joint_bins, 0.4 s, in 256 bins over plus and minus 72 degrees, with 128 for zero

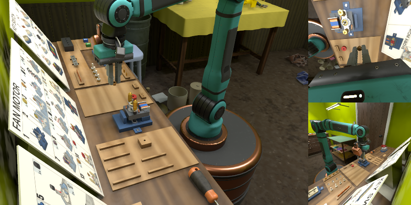R joints -6 -3 100 0 82 97, 630 58 128, 0 -1 -100, 100 -3 0, 14. Camera 964 728 565, -49 -66 -57, -82 56 7

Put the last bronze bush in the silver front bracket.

118 126 130 128 127 134 24
